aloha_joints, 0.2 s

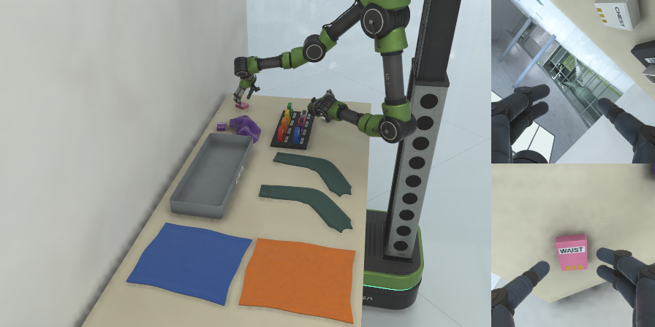R joints -5 40 41 -41 -93 -46, 704 -261 50, 27 -15 -95, 50 87 0, 56, tips 0 -37 146, 12 36 146, -12 36 146. L joints -40 -23 111 32 -31 -103, 299 -146 140, -7 -99 -13, 81 1 -59, 57, tips 0 38 145, 12 -36 146, -12 -37 146. Torso joints 679. Base. Camera 151 1810 1080, 22 -80 -55, -97 -23 -4
[-0.694, -0.398, 1.931, 0.565, -0.548, -1.795, 0.45, 0.000, 0.038, 0.145, 0.012, -0.036, 0.146, -0.012, -0.037, 0.146, -0.092, 0.693, 0.716, -0.724, -1.628, -0.802, 0.44, 0.000, -0.037, 0.146, 0.012, 0.036, 0.146, -0.012, 0.036, 0.146, 0.679, 0.000, 0.000, 0.000]

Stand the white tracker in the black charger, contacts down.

[-0.706, -0.373, 1.968, 0.466, -0.625, -1.897, 0.45, 0.000, 0.038, 0.145, 0.012, -0.036, 0.146, -0.012, -0.037, 0.146, -0.092, 0.693, 0.716, -0.724, -1.628, -0.802, 0.44, 0.000, -0.037, 0.146, 0.012, 0.036, 0.146, -0.012, 0.036, 0.147, 0.679, 0.000, 0.000, 0.000]
